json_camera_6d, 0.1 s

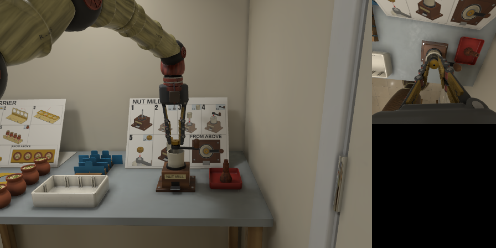R -36 46 918, 2 97 25, 99 -5 11, 25. Camera 444, -2 -97 -25
{"arm": {"position": [-0.036, 0.046, 0.918], "rotation": [-0.117, -0.246, 0.962, 0.993, -0.051, 0.107], "gripper": 0.025}}

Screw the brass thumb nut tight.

{"arm": {"position": [-0.036, 0.046, 0.918], "rotation": [0.092, -0.249, 0.964, 0.995, 0.000, -0.095], "gripper": 0.010}}
